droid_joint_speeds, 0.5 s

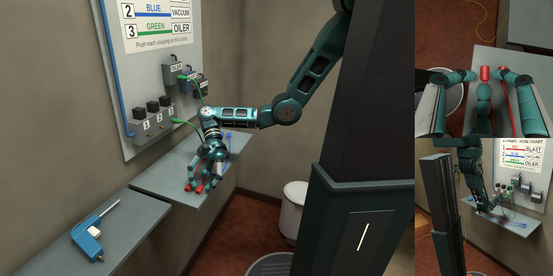R joints -74 18 70 54 -112 34, 33 415 18, -45 33 -83, 75 65 -15, 32, tips 0 -25 147, 22 13 152, 18 -11 99. Torso joints 820. Base. Camera -584 418 502, 89 -3 -45, -5 -100 -2

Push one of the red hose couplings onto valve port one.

[0.00, 0.02, -0.09, -0.02, 0.04, -0.06, 0.78, 0.000, 0.000, 0.000, 0.000, 0.000, 0.000, 0.000, 0.000, 0.000, 0.000, 0.000, 0.000, 0.000]
